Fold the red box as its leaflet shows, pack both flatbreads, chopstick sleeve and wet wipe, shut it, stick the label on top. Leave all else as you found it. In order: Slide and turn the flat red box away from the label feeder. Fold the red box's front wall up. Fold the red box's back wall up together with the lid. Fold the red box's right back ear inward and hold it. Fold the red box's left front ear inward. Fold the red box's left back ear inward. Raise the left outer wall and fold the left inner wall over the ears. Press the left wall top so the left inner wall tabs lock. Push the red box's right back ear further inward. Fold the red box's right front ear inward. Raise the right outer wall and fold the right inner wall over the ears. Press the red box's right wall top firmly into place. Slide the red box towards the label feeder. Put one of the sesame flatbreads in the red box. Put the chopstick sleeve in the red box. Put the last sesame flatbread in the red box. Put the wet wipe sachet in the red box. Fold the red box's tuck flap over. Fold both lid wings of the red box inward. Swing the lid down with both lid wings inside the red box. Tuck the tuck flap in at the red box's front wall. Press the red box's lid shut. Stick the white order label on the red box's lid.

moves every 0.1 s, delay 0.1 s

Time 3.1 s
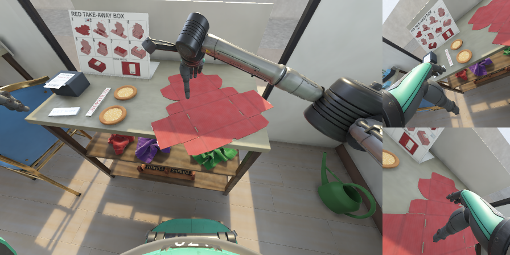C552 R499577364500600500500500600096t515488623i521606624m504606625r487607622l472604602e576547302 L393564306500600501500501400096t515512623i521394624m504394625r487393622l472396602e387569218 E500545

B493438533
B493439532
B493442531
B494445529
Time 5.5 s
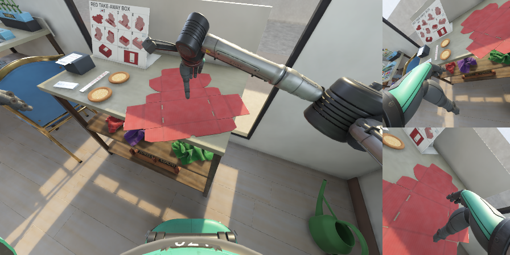C552 R500577364500600500500500600096t515488623i521606624m504606625r487607622l472604602e576547302 L393566310504600500502500400096t515512623i521394624m504394625r487393622l472396602e388571221 E500545

L502516523500498493500e507514518
L506518528500498492500e508514522
L510521532500498491500e509514526
L515522537499499492500e511514531
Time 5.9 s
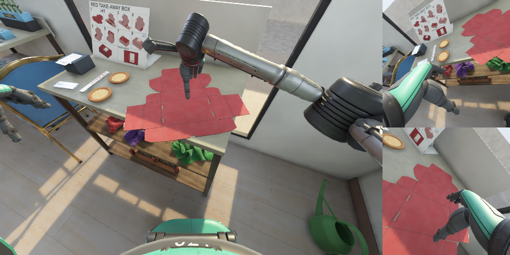C552 R500577364500600500500500600096t515488623i521606624m504606625r487607622l472604602e576547302 L396574321516599500505499400096t515512623i521394624m504394625r487393622l472396602e391577231 E500545

L520522541498500493500e512512535
L526520544498501495500e513509538
L532519545498502496500e514507540
L536517546498503498500e515503541
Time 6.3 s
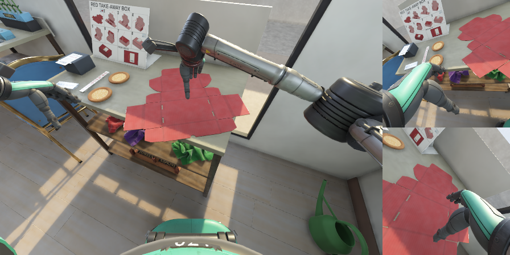C552 R500577364500600500500500600096t515488623i521606624m504606625r487607622l472604602e576547302 L407583340525597495502494400096t515512623i521394624m504394625r487393622l472396602e396580247 E500545

L539513545498504501500e515499541
L540509542499504503500
L540506539499504505500
L537502536500504507500e514489535
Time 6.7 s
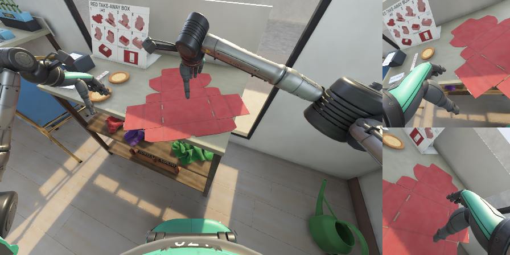C552 R500577364500600500500500600096t515488623i521606624m504606625r487607622l472604602e576547302 L424588358521597490496491401096t515512623i521394624m504394625r487393622l472396602e403578265 E500545

L534500532501504508500e512486531
L529499527501503508500e511486527
L524497523501502508500e510486523
L519496519502502508500e508487519
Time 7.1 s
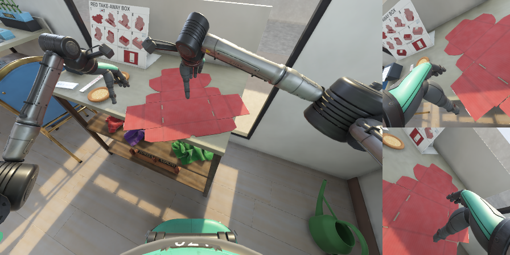C552 R500577364500600500500500600096t515488623i521606624m504606625r487607622l472604602e576547302 L437588371508599489492490401096t515512623i521394624m504394625r487393622l472396602e408572278 E500545

L514495515502502507500e506489514
L509497510502501505500e505492510
L505498506501500503500e503496505
hold
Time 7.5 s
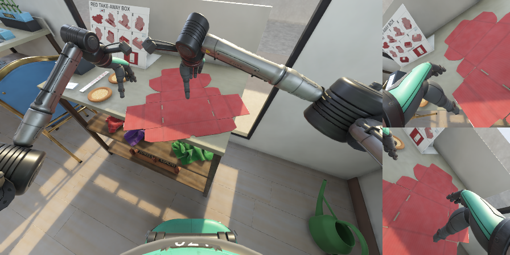C552 R499577364500600500500500600096t515488623i521606624m504606625r487607622l472604602e576547302 L441586376499600491491491401096t515512623i521394624m504394625r487393622l472396602e410568283 E500545

hold
hold
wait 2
R499500500500500501500 L500499500
R497501499498500503500
